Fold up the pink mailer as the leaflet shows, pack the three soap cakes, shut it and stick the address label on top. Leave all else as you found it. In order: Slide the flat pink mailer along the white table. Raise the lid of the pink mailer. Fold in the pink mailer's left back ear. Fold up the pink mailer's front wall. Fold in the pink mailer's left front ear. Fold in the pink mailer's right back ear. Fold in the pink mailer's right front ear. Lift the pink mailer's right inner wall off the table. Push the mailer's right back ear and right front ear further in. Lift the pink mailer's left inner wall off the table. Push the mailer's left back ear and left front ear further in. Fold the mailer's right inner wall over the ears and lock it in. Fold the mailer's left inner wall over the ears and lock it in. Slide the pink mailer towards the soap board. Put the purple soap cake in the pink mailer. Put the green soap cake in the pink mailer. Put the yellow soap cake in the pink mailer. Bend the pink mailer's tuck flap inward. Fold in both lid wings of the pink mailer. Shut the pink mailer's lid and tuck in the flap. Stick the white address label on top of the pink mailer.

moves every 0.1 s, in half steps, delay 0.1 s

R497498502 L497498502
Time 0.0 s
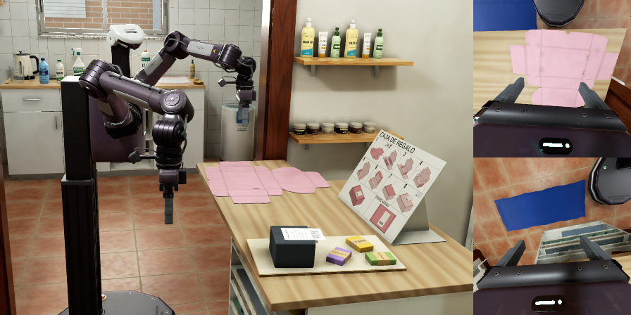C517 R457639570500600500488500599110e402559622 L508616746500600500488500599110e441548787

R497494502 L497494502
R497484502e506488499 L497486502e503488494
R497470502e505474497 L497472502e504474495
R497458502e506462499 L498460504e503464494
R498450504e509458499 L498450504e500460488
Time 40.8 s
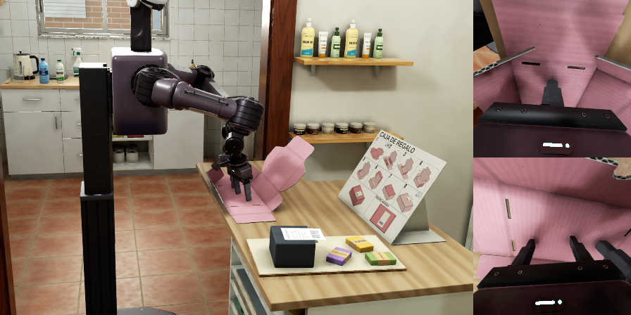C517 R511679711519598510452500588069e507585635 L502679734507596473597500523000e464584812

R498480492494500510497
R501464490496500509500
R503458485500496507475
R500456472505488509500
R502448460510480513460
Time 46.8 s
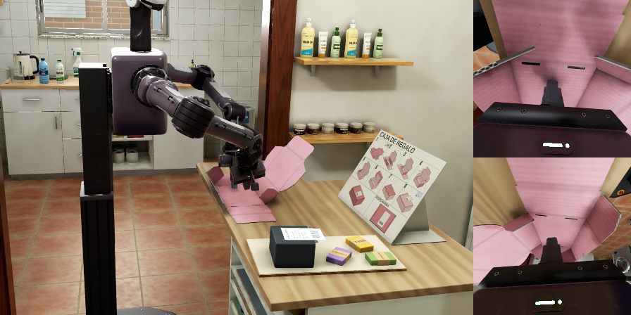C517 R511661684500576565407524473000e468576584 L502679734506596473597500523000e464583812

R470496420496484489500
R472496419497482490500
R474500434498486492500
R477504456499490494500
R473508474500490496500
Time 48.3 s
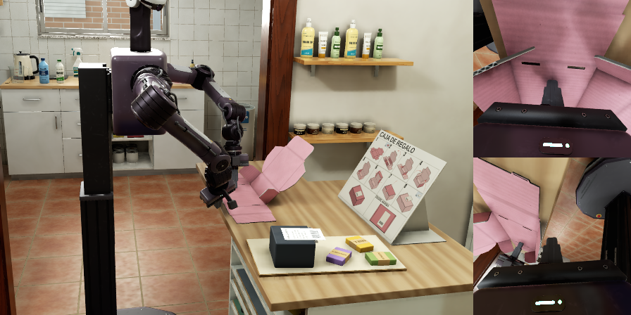C517 R488671668500574567422542454000e449570578 L502679734506596473597500523000e464583811

R501512522501502497500
R504504514
R507500508
R514498504
R521494500499502503500
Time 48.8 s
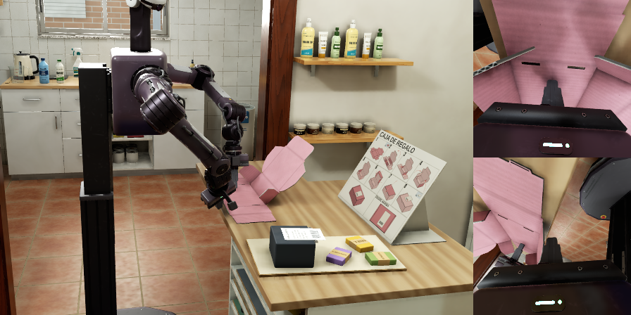C517 R489673671502574568422543455000e453572579 L502679734506596473597500523000e464583811

R526488501498504508500
R531486505498504513500
R532486512498504517500
R532486516497504518500
R528486521497504518500
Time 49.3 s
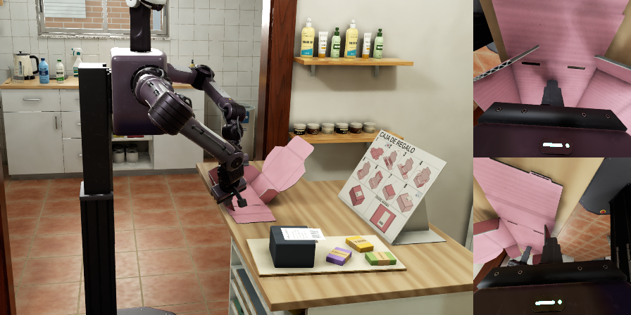C517 R498670673495575566416532457000e460574581 L502679734506596473597500523000e464583811

R524488525497506518500
R520488527497506518500
R518490531497504518500
R513492534495504519500
R507494535495504519500
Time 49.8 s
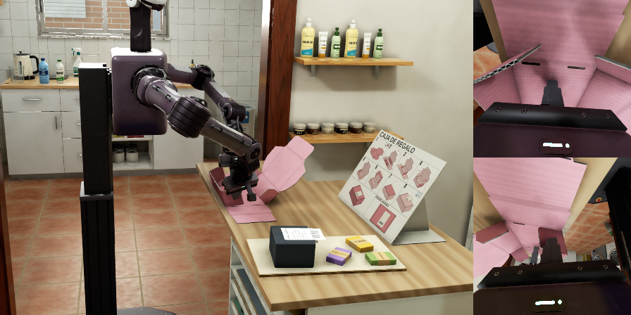C517 R503667681484576563409514460000e471577586 L502679734506596473597500523000e464583811

R503494537495504519500
R499496538495506519500e544504528
R493500536496506516500
R488502532496506514500
R487502526498506508500
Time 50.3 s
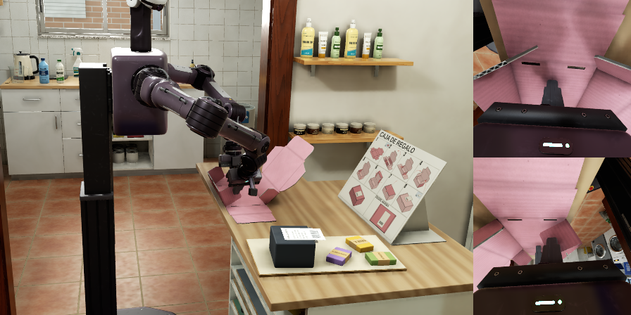C517 R502666690475575561407497464000e481579593 L502679734506596473597500523000e464583812

R490500519499504505500
R494496510499502503500
R500492504
R502482499
R502472496
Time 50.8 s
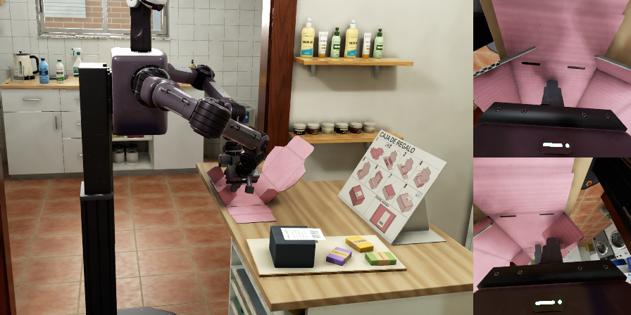C517 R501664693474575561406495467000e482579593 L502679734506596473597500523000e464583812

R504468495
R503470494498500501500
R507480489495502499500
R510492485494502497500
R506498490
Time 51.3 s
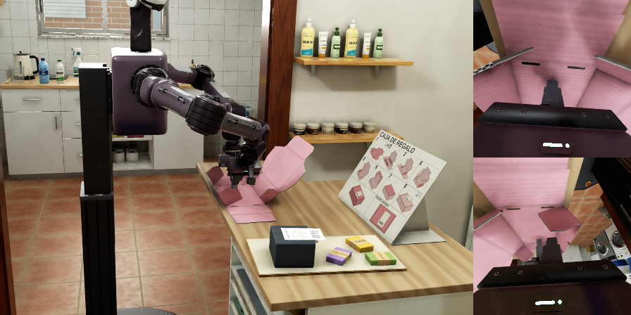C517 R502658690476577559406495468000e479577591 L502679734506596473597500523000e464583812

R503500498497500499500
hold
hold
hold
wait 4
R515504478488502495500
